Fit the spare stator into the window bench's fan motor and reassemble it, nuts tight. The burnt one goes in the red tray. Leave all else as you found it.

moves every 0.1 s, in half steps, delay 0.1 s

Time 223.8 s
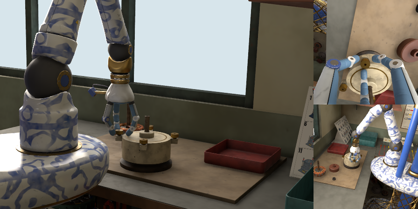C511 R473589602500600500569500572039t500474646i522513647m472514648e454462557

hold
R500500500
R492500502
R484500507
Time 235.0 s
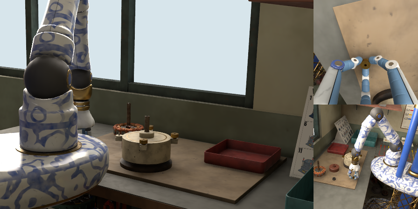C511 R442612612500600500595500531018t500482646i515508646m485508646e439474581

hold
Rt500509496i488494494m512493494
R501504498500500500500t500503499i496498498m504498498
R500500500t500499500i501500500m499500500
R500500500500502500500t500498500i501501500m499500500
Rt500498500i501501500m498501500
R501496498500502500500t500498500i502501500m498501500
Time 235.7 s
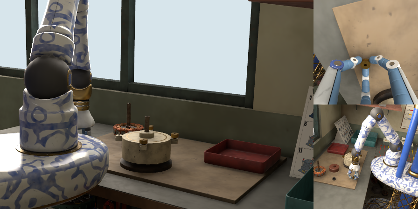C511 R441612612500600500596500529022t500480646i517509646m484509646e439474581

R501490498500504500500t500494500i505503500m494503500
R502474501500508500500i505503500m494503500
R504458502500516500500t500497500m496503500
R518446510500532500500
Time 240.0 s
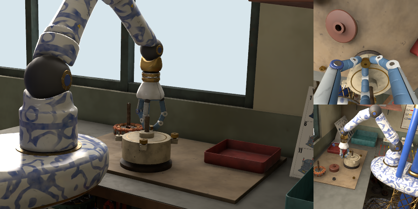C511 R497589622500600500582500443021t500481647i515510647m484507647e458473575

R501500498500380500500t500511495i487490492m514495493
R500500500500378500500t500512494i485489491m514495492
R500500500499378502500t500512494m515494492
R501498498499386502500
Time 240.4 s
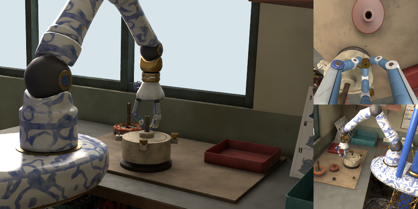C511 R497590622500600500597500526019t500482646i514510646m485507646e464473571

R501498498500428500500
hold
R501498498500496500500
hold
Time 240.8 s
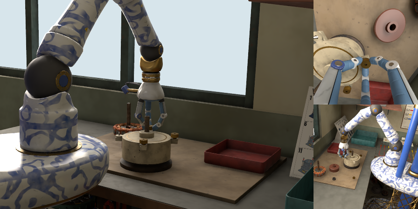C511 R497589622500600500576500564019t500483646i515510646m485507645e466473570

Rt500512495i484488491m514493493
Rt500509496i488491493m511495494
Rt500503499i496497498m504498498
R501500498500500500500t500499500i500501500m499500500
Rt500499500i501501500m499501500
R500500500500502500500t500498500i501501500m498501500
R493498505t500498500i501501500m498501500
R484494512t500494500i505502499m495503500
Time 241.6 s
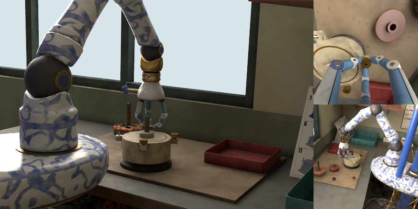C511 R497589622500600500577500564024t500480646i517512647m483508646e466473570

R483494523m495504500
R484498532m498503500
R476500535i502500500m502502499
R464500528
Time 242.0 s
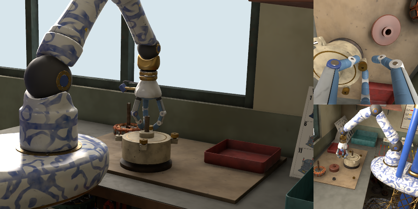C511 R494589627500600500577500564037t500475646i521513646m474515647e464474573

R457500504m503499499
R459500480m502499499
R483500461m501498500
R509500455
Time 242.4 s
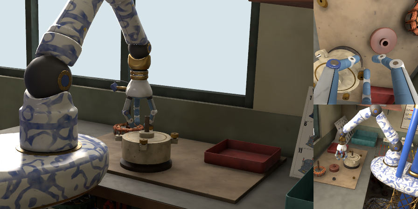C511 R485589627500600500577500564035t500475646i522513646m480516645e461471571

R531502465m495498502
R540502481m491500503
R540502502m489504504
R535502519m489508504
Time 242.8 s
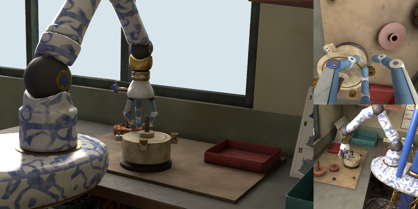C511 R491588621500600500577500564031t500475646i522513646m481505644e463471569

R519502531m493510503
R502500538m499509502
R482498536
R467500527m503502500
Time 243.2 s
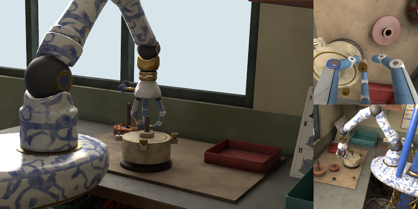C511 R494589627500600500577500564040t500475646i522513646m471515648e464474573

R457500504m505499499
R459498480m505498498
R481498460m504496498
R510500453m501493499
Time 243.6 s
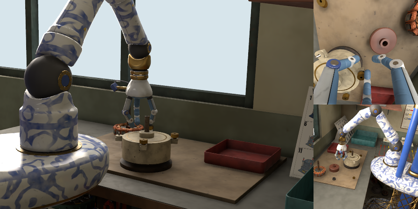C511 R485588627500600500577499564037t500475646i522513646m480519647e460471571

R532502463m496494501
R541504479m492499503
R540504502m488503504
R536504518m488509505
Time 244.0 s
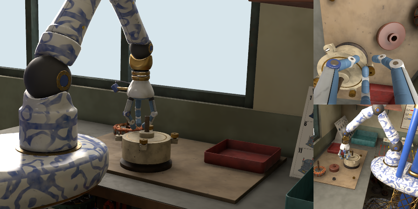C511 R490588621500600500577500564028t500475646i522513646m485503643e463471569

R522502530m488510505
R504500539t500499500m494512503
R481500538m500507501
R466500529m504504500
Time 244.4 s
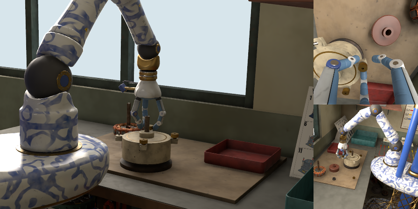C511 R494589627500600500577500564041t500474646i522513646m469514648e464474573

R457500504m507502499
R457498479m507500499
R482498458m505498499
R510500453m503496499
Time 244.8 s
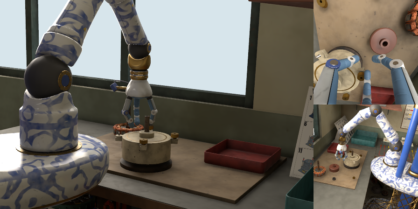C511 R485588627500600500577499564038t500474646i522513646m479521647e460471571

R532502463m498496500
R543502480m491499502
R544504499m486503505
R538504514m481506507
